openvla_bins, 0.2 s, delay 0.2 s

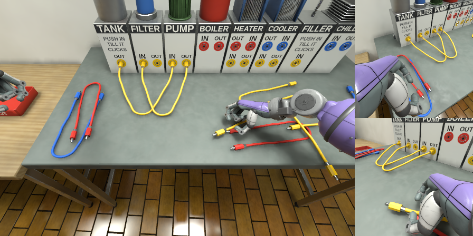R 183 27 577, -48 70 53, -42 -71 56, 16, tips 17 25 106, 17 69 108, 7 44 74, -10 41 66. L -398 -27 415, 42 74 53, -17 63 -75, 15, tips 17 -26 106, 17 -68 108, 6 -43 74, -10 -40 66. Base. Head 0 52. Camera 502, 0 -62 -79

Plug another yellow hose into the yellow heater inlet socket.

128 128 127 128 127 126 43 128 128 128 128 128 128 128 128 128 128 128 128 128 128 128 128 128 128 41 128 128 128 128 128 128 128 128 128 128 128 128 128 128 128 128 128
